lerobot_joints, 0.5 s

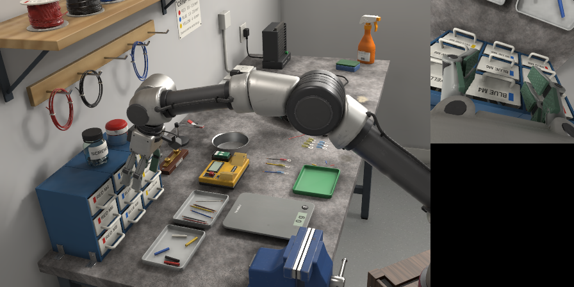R joints 39 44 56 -2 60 6, 819 -637 1068, 24 -23 -94, 70 71 0, 82. Camera 1026 499 1737, -31 -83 -47, -92 39 -8
{"j1.pos": 39.3, "j2.pos": 43.9, "j3.pos": 56.4, "j4.pos": -2.1, "j5.pos": 60.1, "j6.pos": 6.2, "grip.pos": 73}

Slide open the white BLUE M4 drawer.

{"j1.pos": 39.4, "j2.pos": 46.6, "j3.pos": 53.6, "j4.pos": -2.1, "j5.pos": 60.0, "j6.pos": 6.1, "grip.pos": 73}
